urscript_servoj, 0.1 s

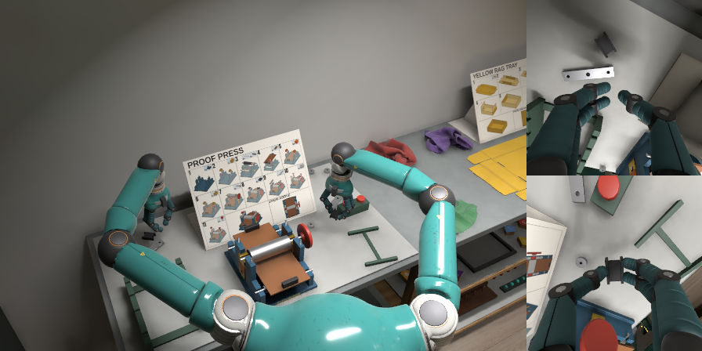R joints 132 46 -87 75 -71 91 -4, 579 -69 103, 0 0 -100, -50 -87 0, 19, tips 0 -17 144, 12 18 146, -12 18 146. L joints 127 97 -94 81 -74 94 -33, 512 493 104, 0 0 -100, 73 -69 0, 10, tips 0 14 145, 12 -13 147, -12 -13 147. Torso joints 373. Base. Camera -571 142 1177, 78 2 -63, 2 -100 0
servoj([2.3038, 0.8088, -1.5191, 1.3007, -1.2344, 1.5881, -0.0743]) # right
rq_move(217) # right
set_thumb([0.000, -0.017, 0.144]) # right
set_index([0.012, 0.018, 0.146]) # right
set_middle([-0.012, 0.018, 0.146]) # right
servoj([2.2119, 1.6954, -1.6413, 1.4126, -1.2933, 1.6384, -0.5816]) # left
rq_move(235) # left
set_thumb([0.000, 0.014, 0.145]) # left
set_index([0.012, -0.013, 0.147]) # left
set_middle([-0.012, -0.013, 0.147]) # left
set_torso([0.373])
set_base([0.000, 0.000, 0.0000])

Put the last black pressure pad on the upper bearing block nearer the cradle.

servoj([2.3037, 0.8068, -1.5196, 1.2980, -1.2340, 1.5887, -0.0731]) # right
rq_move(247) # right
set_thumb([0.000, 0.009, 0.131]) # right
set_index([0.012, -0.003, 0.137]) # right
set_middle([-0.012, -0.005, 0.136]) # right
servoj([2.1971, 1.6859, -1.6448, 1.3742, -1.2937, 1.6293, -0.5270]) # left
rq_move(205) # left
set_thumb([0.000, 0.025, 0.145]) # left
set_index([0.012, -0.023, 0.147]) # left
set_middle([-0.012, -0.023, 0.147]) # left
set_base([0.000, 0.000, 0.0003])
